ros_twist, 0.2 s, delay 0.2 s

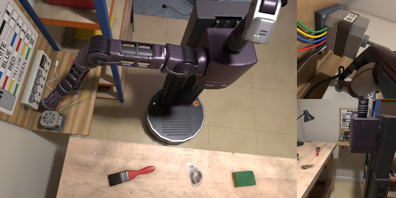R 150 -781 76, -9 -88 -46, 99 -10 0, 0, tips 13 32 104, 13 50 104, 6 37 55, -8 36 48, -18 35 44. Base. Camera 447 -344 998, -32 6 -94, 2 100 6

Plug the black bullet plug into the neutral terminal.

twist: {linear: {x: -0.007, y: -0.026, z: -0.001}, angular: {x: 0.00, y: 0.00, z: 0.00}}
gripper: {position: 0.000}
thumb: {thumb_x: 0.005, thumb_y: 0.000, thumb_z: 0.002}
index: {index_x: 0.004, index_y: 0.003, index_z: 0.004}
middle: {middle_x: 0.000, middle_y: 0.000, middle_z: 0.000}
ring: {ring_x: -0.005, ring_y: 0.001, ring_z: -0.008}
little: {little_x: 0.000, little_y: 0.000, little_z: 0.000}
cmd_vel: {linear: {x: 0.000, y: 0.000}, angular: {z: 0.00}}
